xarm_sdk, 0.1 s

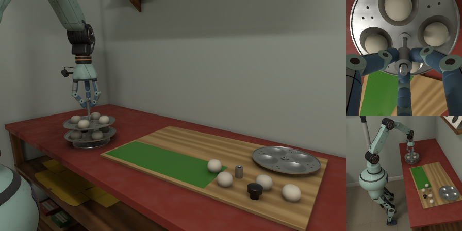R 431 300 158, -1 -2 -100, 100 -9 0, 16, tips 0 -16 146, 13 8 146, -14 8 146. Base. Camera -65 -573 362, 72 64 -26, 66 -75 -1
arm.set_servo_cartesian([431.1, 299.8, 158.1, -179.8, 1.3, 85.0])
arm.set_gripper_position(94)
arm.move_thumb(0.0, -16.3, 146.2)
arm.move_index(13.2, 7.7, 146.0)
arm.move_middle(-14.0, 8.0, 146.3)
base.move(0.0, 0.0, 0.0)

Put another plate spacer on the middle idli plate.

arm.set_servo_cartesian([431.3, 299.4, 130.8, -179.9, 1.2, 85.0])
arm.set_gripper_position(8)
arm.move_thumb(0.0, -1.4, 138.5)
arm.move_index(-4.5, -2.2, 135.3)
arm.move_middle(4.1, -3.8, 134.5)
